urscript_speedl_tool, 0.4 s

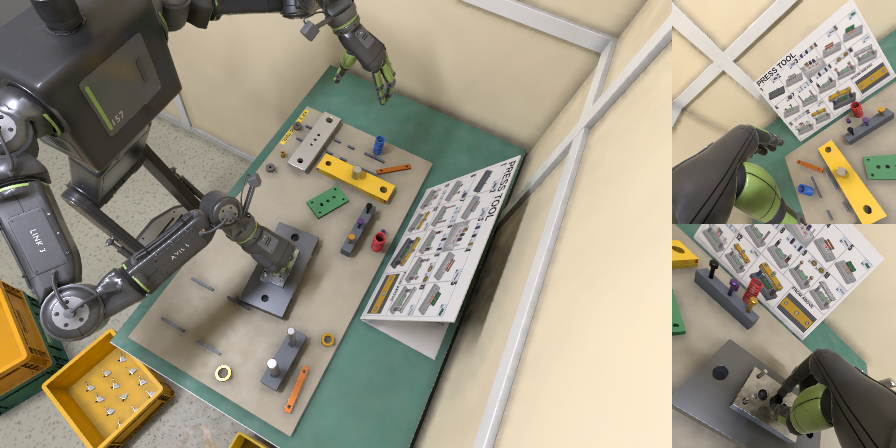R -72 902 372, 0 100 0, 93 0 -36, 1, tips 15 36 125, 16 59 126, 7 45 64, -10 42 58, -22 42 52. L 100 680 703, 0 100 0, -89 0 45, 96, tips 15 12 123, 21 -106 124, 4 -106 125, -13 -107 122, -28 -104 102. Base. Camera 972, 6 88 46, 100 -7 0

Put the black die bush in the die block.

speedl(in_tool([0.000, 0.001, 0.006, 0.00, 0.00, 0.00]), a=5) # right
rq_move(253) # right
set_thumb([0.000, 0.000, 0.000]) # right
set_index([0.000, 0.000, 0.000]) # right
set_middle([0.000, 0.000, 0.000]) # right
set_ring([0.000, 0.000, 0.000]) # right
set_little([0.000, 0.000, 0.000]) # right
speedl(in_tool([0.000, 0.000, 0.000, 0.00, 0.00, 0.00]), a=5) # left
rq_move(0) # left
set_thumb([0.000, 0.000, 0.000]) # left
set_index([0.000, 0.000, 0.000]) # left
set_middle([0.000, 0.000, 0.000]) # left
set_ring([0.000, 0.000, 0.000]) # left
set_little([0.000, 0.000, 0.000]) # left
set_base([0.000, 0.000, 0.000])
